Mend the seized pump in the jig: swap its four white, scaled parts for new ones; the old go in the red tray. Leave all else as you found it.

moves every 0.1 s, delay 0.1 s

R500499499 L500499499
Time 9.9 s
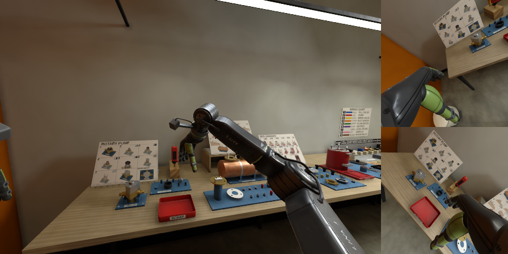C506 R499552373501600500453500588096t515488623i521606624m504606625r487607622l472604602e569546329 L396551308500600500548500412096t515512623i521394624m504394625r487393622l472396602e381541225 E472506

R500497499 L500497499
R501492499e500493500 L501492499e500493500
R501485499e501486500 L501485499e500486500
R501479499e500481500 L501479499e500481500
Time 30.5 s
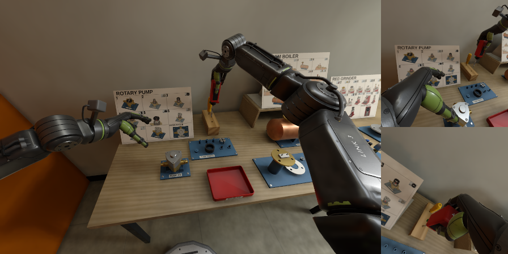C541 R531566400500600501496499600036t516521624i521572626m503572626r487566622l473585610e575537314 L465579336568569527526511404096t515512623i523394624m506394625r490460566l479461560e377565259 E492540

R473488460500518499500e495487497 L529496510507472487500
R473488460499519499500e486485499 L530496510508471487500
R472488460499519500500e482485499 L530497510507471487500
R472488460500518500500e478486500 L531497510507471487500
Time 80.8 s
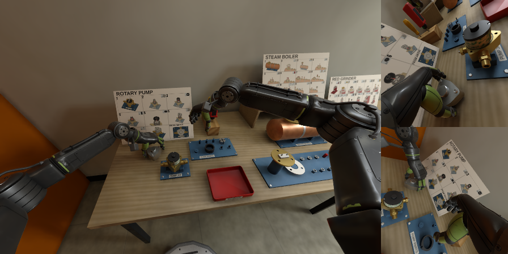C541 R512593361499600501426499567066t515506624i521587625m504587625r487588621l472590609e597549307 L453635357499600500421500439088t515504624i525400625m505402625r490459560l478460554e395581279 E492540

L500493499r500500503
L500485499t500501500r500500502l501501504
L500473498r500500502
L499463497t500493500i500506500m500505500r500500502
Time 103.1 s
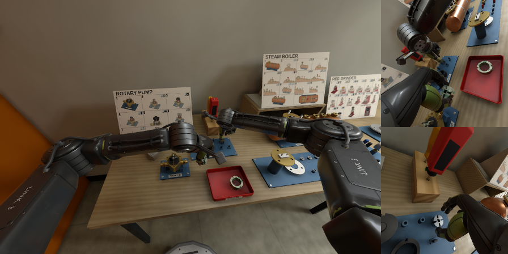C541 R547626376499600501550500587043t515518624i524576625m506576625r490540566l479539560e595562308 L521608324500600500443500418027t515475624i524433625m507433625r490458556l478458551e430571300 E492540

L544515485500497500500e545505505
L534524488500498500500e534506501
L520531493501499499500e519512498
L508533496501499499500e508517496
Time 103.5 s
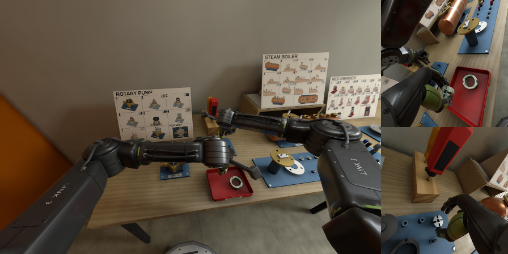C541 R547626377499600501550500587043t515518624i524576625m506576625r490540566l479539560e594562309 L536619319500600501446500416027t515475624i524433625m507433625r490458556l478458551e445575301 E492540

L501525498e502515496
L499515498e500510497
L499507499e500504499
hold
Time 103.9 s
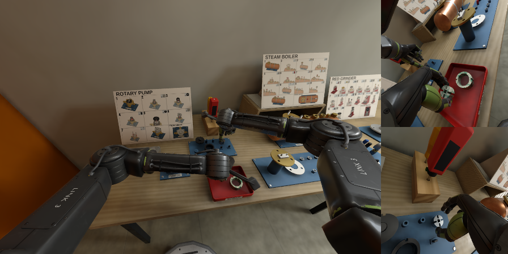C541 R547626376499600501550500587043t515518624i524576625m506576625r490540566l479539560e594562309 L537627319500600501447501415027t515475624i524433625m507433625r490458556l478458551e446579300 E492540

hold
hold
L498510499
L498520498500501499500e498518494
L499518498e499521492
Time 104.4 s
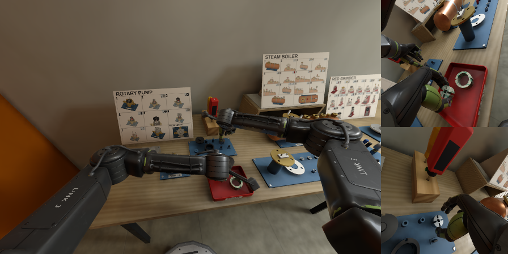C541 R547626377499600501550500587043t515518624i524576625m506576625r490540566l479539560e594562309 L537630319500600501446501416027t515475624i524433625m507433625r490458556l478458551e445583299 E492540

L499510499t501489498i499505499m499505499r500499500e500515494
L499504499t500496500i500502500m500502500e501507497
Lt500501500i500499500m500499500r500501500e501503499
Lt500503500i500497500m501497500r500501500
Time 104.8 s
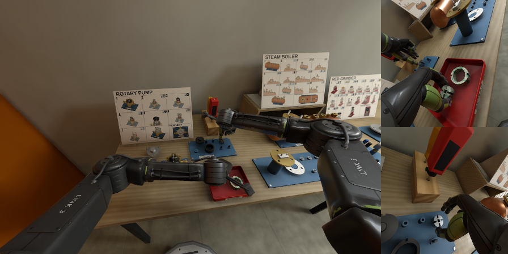C541 R547626377499600501550500587043t515518624i524576625m506576625r490540566l479539560e594562309 L537635319501600501446501416028t515476625i524433626m506433626r490457556l478458551e445587297 E492540

Lt500505499i500495499m500495499
Lt500506499i500493499m500493499r500500503l500502503
Lt500503500i500495500m500495500r500501504l500501503
Li500498500r500501507l500501504
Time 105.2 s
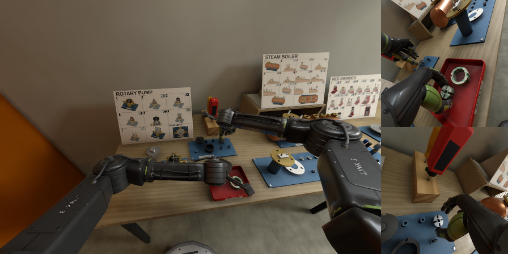C541 R547626377499600501550500587043t515518624i524576625m506576625r490540566l479539560e594562309 L537635319501600501446501416040t515482624i524426625m507426625r490459558l478459553e445587297 E492540

L499497499
L499485499r500500504
L499471499r500500502l500500502
L500465499t500499500r500500502
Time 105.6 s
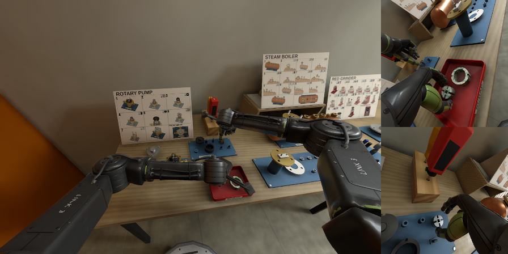C541 R547626377499600501550500587043t515518624i524576625m506576625r490540566l479539560e594562309 L537631319501600501446501416041t515482625i524426625m507425626r490460564l478460556e445584298 E492540

L499467499
L499480499l501500501
L500493498
hold
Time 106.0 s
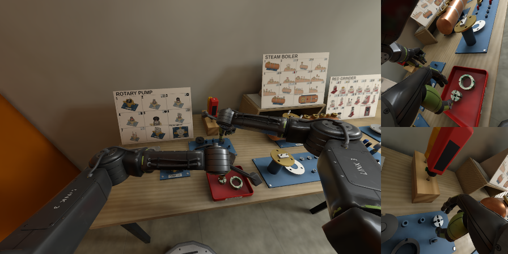C541 R547626377499600501550500587043t515518624i524576625m506576625r490540566l479539560e594562309 L537620319501600501446501416041t515481625i524426625m507425626r490460566l478460558e446580300 E492540

Ll500501501
hold
Lt500503500i499495501m499505498
Lt500513501i497485502m498518487
Lt500523500i494476500m499530467
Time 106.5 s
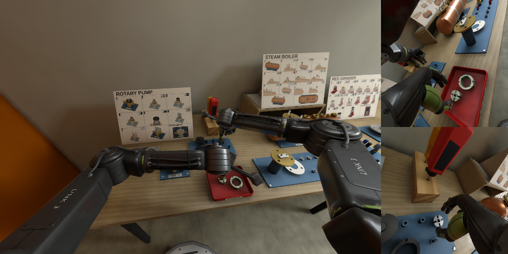C541 R547626377499600501550500587043t515518624i524576625m506576625r490540566l479539560e594562309 L537620318501600501446501416044t514485625i523419626m506433621r490460566l478461559e446580300 E492540

Lt500526498i494479498m500523459
Lt501519498i495484497m501511466l501500501
Li497492498m501503485
Lm501501494
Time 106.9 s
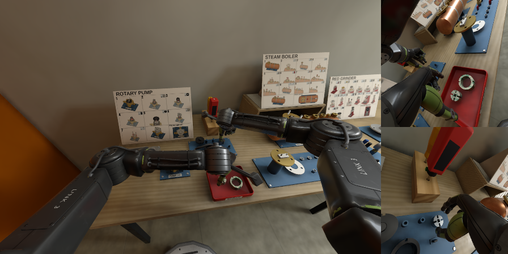C541 R547626377499600501550500587043t515518624i524576625m506576625r490540566l479539560e594562309 L537620318501600501446501416070t515511623i516394624m506457577r490460566l479461560e446580300 E492540

Lm500500497
hold
hold
hold
L491497502500503500500t500494501i500503501
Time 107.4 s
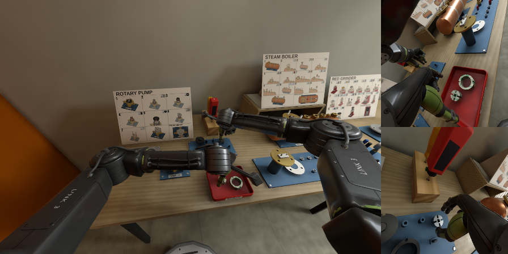C541 R547626377499600501550500587043t515518624i524576625m506576625r490540566l479539560e594562309 L537620318501600501445501416071t516512623i515394624m506457575r490460566l479461560e446580300 E492540

L481494506500507500500t500482502i500512502e478493501
L467489511500512500500e462488500
L456486515500517500500t499487500i499513500
L449485517500520500500t499489500i499511500
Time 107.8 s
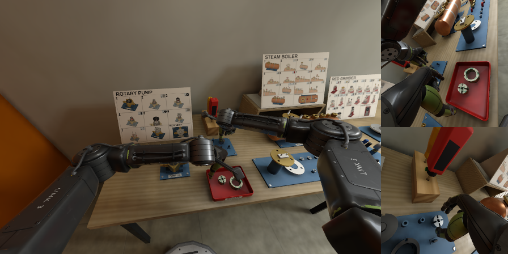C541 R547626377499600501550500587043t515518624i524576625m506576625r490540566l479539560e594562309 L524616323500600501432501427047t515494625i515408626m506457575r490460566l479461560e430576299 E492540

L447484517500521500500t500487500i500511500
L447484518500521500500t500486500i500511500
L447484519500521500500i500511500
L447484518500522500500t500491500i500512500
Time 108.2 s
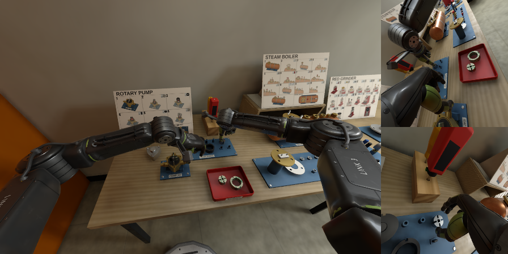C541 R547626377499600501550500587043t515518624i524576625m506576625r490540566l479539560e595562308 L501610332500600501412501452025t515479625i515423626m506457575r490460566l479461560e409571292 E492540

L449487517500521501500t500492500i500513500
L461499513500516501500t500500499i500503499
L476510507500511500500t501494498i501508498m500500498r500500499l500500499
L489513503t500499500i500503500m500499500r500501500l500500499
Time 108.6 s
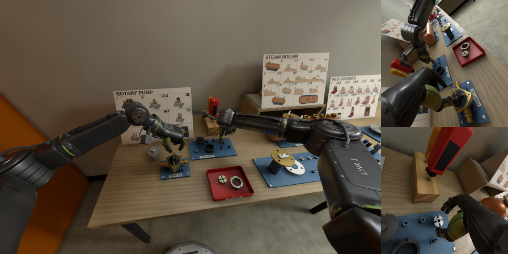C541 R547626376499600501550500587043t515518624i524576625m506576625r490540566l479539560e595562308 L483610338500600500403500475012t515472623i516434625m506457573r490460566l479461559e401571287 E492540

L497510500t500495499i500507499m500500499r500500499
Lt501492498i501509498m500500497r500500497l500500497
L500501499t500498501i500501501m500500501r500500501l500500501
Lt500501501i500499501m500500501r500500501l500500501
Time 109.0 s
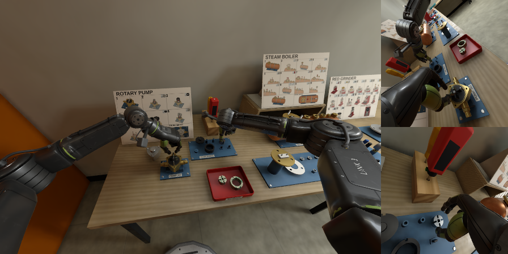C541 R547626376499600501550500587043t515518624i524576625m506576625r490540566l479539560e595562308 L483612338500600500403500475003t516467623i516441624m506457572r490460564l479461558e401573287 E492540

Li499496501m500500502r500500502l500500502
hold
Lm500500501
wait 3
L500505498
L501510498
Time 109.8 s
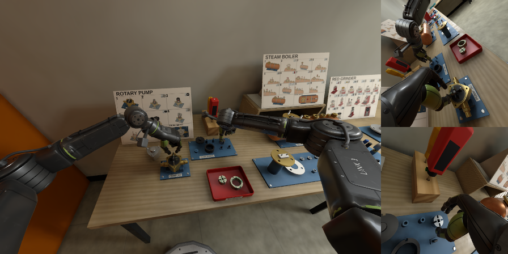C541 R547626376499600501550500587043t515518624i524576625m506576625r490540566l479539560e595562308 L483612338500600501403500475008t515469624i515437625m506457574r490460566l478461560e401573287 E492540

L500512499
L500511499500501500500
L500506498
L500501499500500500500
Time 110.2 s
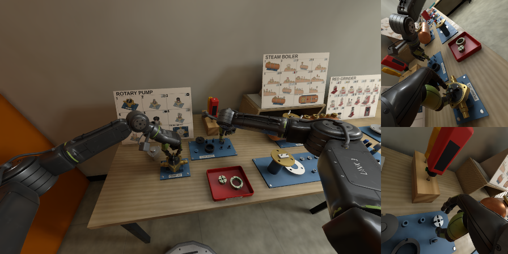C541 R547626376499600501550500587043t515518624i524576625m506576625r490540566l479539560e595562308 L483618338500600500403500476008t515469624i515437625m506457574r490460566l478461560e402576286 E492540

hold
Lt499496500i500504500
hold
Lt500497500i501504500
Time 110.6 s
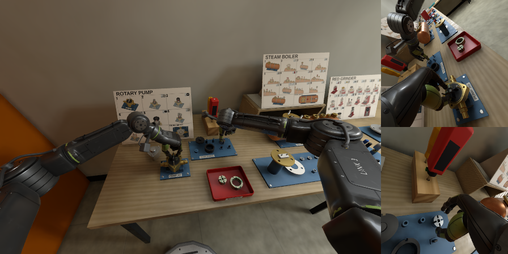C541 R547626376499600501550500587043t515518624i524576625m506576625r490540566l479539560e595562308 L483618338500600500403500476004t515467624i516440625m506457574r490460566l478461560e402576286 E492540

Lt500497500i500504500
Lt500497500i500504500
Li500504500
Lt500497500i500505500
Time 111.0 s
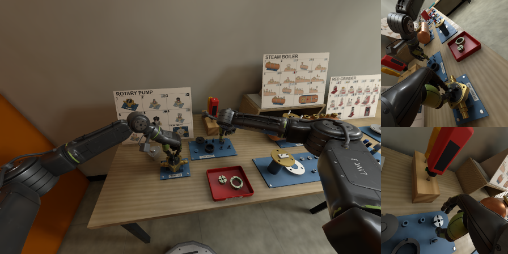C541 R547626376499600501550500587043t515518624i524576625m506576625r490540566l479539560e595562308 L483618338500600500403500476000t515463624i516444625m506457574r490460566l478461560e402576286 E492540

Lt500497500i500505500
Lt500497501
Lt501498499i501504498m500500499
Lt501493497i501508496m500500497r500499498l501500498
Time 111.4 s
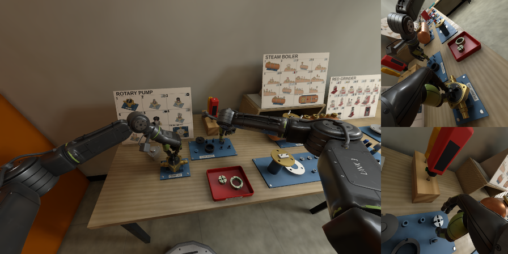C541 R547626377499600501550500587043t515518624i524576625m506576625r490540566l479539560e595562308 L483618338500600500403500476000t515463625i516447626m506457574r490460566l478461560e402576286 E492540

Lt502490496i502509496r500500497
Lt501490497m500500497r500500497l501500497
Lm500500497r500500497
Li501509497m500500497r500500497l501500498
